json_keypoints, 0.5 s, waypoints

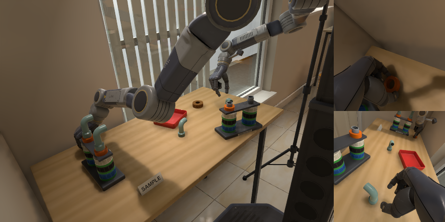R 395 -202 88, -35 6 -94, 17 99 0, 21, tips 14 21 124, 15 72 126, 6 43 74, -10 40 66, -21 39 60. L 588 446 16, 0 0 -100, -50 -87 0, 23, tips 15 -20 125, 15 -73 126, 6 -43 74, -10 -40 66, -21 -39 60. Base. Camera -208 634 534, 70 -54 -46, -65 -76 -9
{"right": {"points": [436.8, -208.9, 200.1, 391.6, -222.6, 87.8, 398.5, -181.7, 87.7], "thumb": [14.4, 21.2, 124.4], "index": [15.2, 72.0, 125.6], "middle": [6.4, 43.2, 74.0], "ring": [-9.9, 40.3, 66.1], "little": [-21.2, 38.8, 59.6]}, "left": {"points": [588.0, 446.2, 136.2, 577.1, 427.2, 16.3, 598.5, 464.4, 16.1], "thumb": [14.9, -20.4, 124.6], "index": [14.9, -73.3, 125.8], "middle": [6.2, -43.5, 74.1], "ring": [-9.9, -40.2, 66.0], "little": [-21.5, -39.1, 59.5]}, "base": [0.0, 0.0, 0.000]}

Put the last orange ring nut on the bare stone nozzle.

{"right": {"thumb": [14.7, 21.4, 124.4], "index": [15.2, 71.7, 125.6], "middle": [6.3, 43.6, 73.5], "ring": [-9.9, 40.5, 65.5], "little": [-20.9, 38.7, 59.7]}, "left": {"points": [587.4, 445.5, 136.2, 581.1, 434.4, 16.1, 594.5, 457.3, 16.2], "thumb": [16.1, -34.8, 120.9], "index": [16.1, -60.4, 122.5], "middle": [6.3, -43.6, 69.4], "ring": [-9.9, -40.2, 61.4], "little": [-20.5, -40.1, 54.9]}, "base": [0.0, -0.1, 0.000]}
